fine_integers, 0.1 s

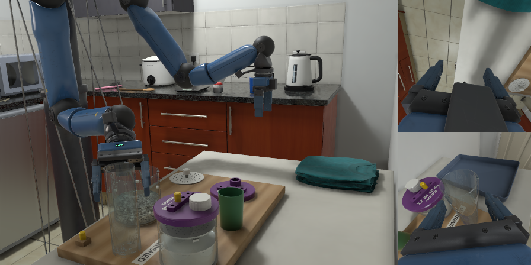R 524 -504 155, 52 -71 -48, -81 -59 0, 88. L 597 229 184, 0 0 -100, 0 -100 0, 94. Base. Camera 996 -1082 456, -44 87 -25, 90 44 -4
52372,-50380,15454,21053,-10692,12555,8846,59653,22925,18436,-31409,-2,-12,9400,0,0,0

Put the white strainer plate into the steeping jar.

49742,-46920,16981,21936,-10358,12172,4847,59613,22959,18465,-31414,-1,-27,9400,1,13,2
